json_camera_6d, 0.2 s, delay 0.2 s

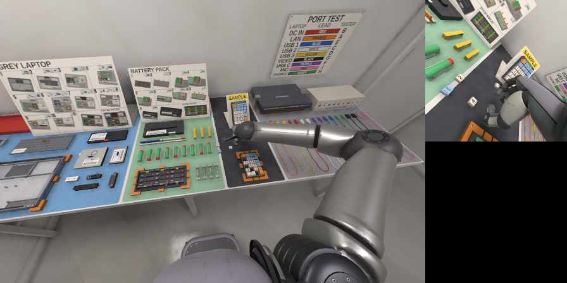R 108 -5 697, 0 62 79, -4 -79 61, 14, tips 14 21 90, 14 58 91, 5 37 63, -8 34 55. Base. Head -8 52. Camera 620, 0 -61 -79
{"arm": {"position": [0.108, -0.005, 0.697], "rotation": [-0.999, 0.030, -0.020, -0.036, -0.788, 0.615], "gripper": 0.014, "thumb": [0.014, 0.021, 0.090], "index": [0.014, 0.058, 0.091], "middle": [0.005, 0.037, 0.063], "ring": [-0.008, 0.034, 0.055]}, "base": [0.000, 0.000, 0.000], "head": [-0.140, 0.909]}

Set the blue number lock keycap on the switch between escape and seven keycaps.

{"arm": {"position": [0.094, 0.003, 0.703], "rotation": [-0.998, 0.054, -0.039, -0.067, -0.786, 0.614], "gripper": 0.015, "thumb": [0.014, 0.021, 0.090], "index": [0.014, 0.058, 0.092], "middle": [0.005, 0.037, 0.062], "ring": [-0.008, 0.034, 0.055]}, "base": [0.000, 0.000, 0.000], "head": [-0.139, 0.908]}
